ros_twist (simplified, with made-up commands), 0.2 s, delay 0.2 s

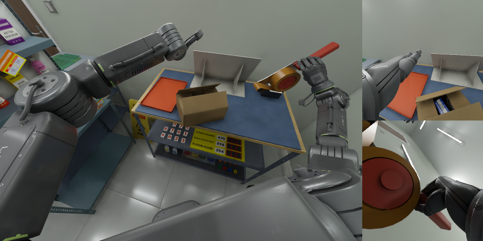R 498 -691 1194, 93 -35 7, 22 71 67, 16, tips 12 23 105, 17 52 105, 4 52 105, -11 51 102, -23 50 92. L 626 -210 1216, 15 -59 -80, -99 -7 -14, 25, tips 46 -87 62, 22 -120 81, 4 -129 85, -15 -122 82, -34 -104 71. Base. Head -16 51. Camera 127 -26 1472, 60 -17 -78, -28 -96 0

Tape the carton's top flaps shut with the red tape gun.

right_twist: {linear: {x: -0.001, y: 0.001, z: -0.085}, angular: {x: 0.00, y: 0.00, z: 0.00}}
right_gripper: {position: 0.001}
right_thumb: {thumb_x: 0.000, thumb_y: 0.000, thumb_z: 0.000}
right_index: {index_x: 0.000, index_y: 0.000, index_z: 0.000}
right_middle: {middle_x: 0.001, middle_y: 0.005, middle_z: 0.003}
right_ring: {ring_x: 0.000, ring_y: 0.000, ring_z: 0.000}
right_little: {little_x: 0.000, little_y: 0.000, little_z: 0.000}
left_twist: {linear: {x: 0.000, y: 0.002, z: -0.083}, angular: {x: 0.00, y: 0.00, z: 0.00}}
left_gripper: {position: 0.025}
left_thumb: {thumb_x: 0.000, thumb_y: 0.000, thumb_z: 0.000}
left_index: {index_x: 0.000, index_y: 0.000, index_z: 0.000}
left_middle: {middle_x: 0.000, middle_y: 0.000, middle_z: 0.000}
left_ring: {ring_x: 0.000, ring_y: 0.000, ring_z: 0.000}
left_little: {little_x: 0.000, little_y: 0.000, little_z: 0.000}
cmd_vel: {linear: {x: 0.000, y: 0.000}, angular: {z: 0.00}}
head: {pan: 0.00, tilt: 0.00}
